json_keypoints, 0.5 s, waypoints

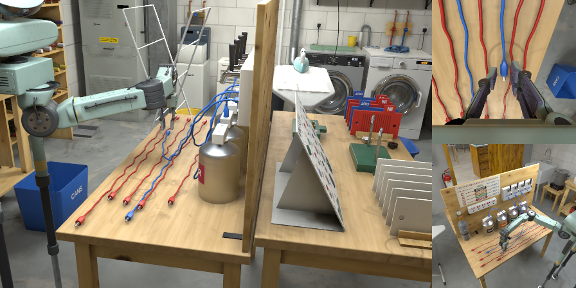R 492 542 850, 0 6 -100, -100 -9 0, 27. Base. Camera 995 -1189 1458, -15 92 -36, 98 17 3
{"arm": {"points": [492.3, 534.9, 970.0, 515.4, 543.8, 850.2, 468.1, 539.7, 850.2]}, "base": [0.0, 0.0, 0.000]}

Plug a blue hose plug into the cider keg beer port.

{"arm": {"points": [500.2, 532.6, 948.2, 520.5, 542.2, 828.4, 478.3, 538.4, 828.4]}}
